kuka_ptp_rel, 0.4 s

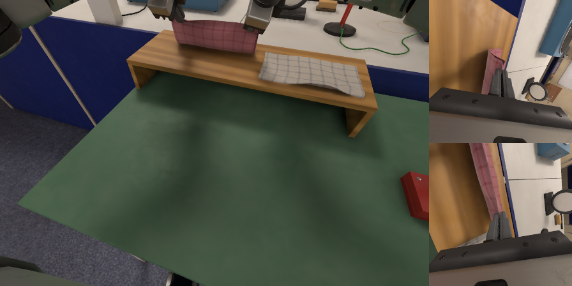R joints 101 4 -96 55 -105 58 -30, 679 23 191, 66 18 -73, 75 -11 65, 2. L joints 96 30 -86 61 71 -63 -63, 706 222 191, 65 -3 -76, 75 -11 65, 2. Torso joints 322. Base. Head 11 51. Camera 115 14 390, 62 12 -77, 18 -98 0

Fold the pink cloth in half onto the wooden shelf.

R: PTP_REL {A1 0.19, A2 0.24, A3 -4.20, A4 10.09, A5 -0.66, A6 6.26, A7 11.56}
R: GRIP(0.0)
L: PTP_REL {A1 -3.27, A2 7.68, A3 -0.33, A4 13.50, A5 -0.16, A6 -3.28, A7 5.04}
L: GRIP(0.0)
SET_torso({t1 2.9})
